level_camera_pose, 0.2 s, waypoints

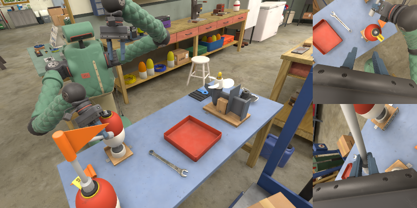R -262 487 491, 47 77 -44, -86 51 -3, 15. L -188 237 700, -10 97 -23, -99 -7 13, 40. Base. Camera 776, -5 57 82, 100 9 0
R435622373547577456414551497015 L453559425490597477401493513040 B500500500

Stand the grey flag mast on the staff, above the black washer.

R436616376550571451414549484010
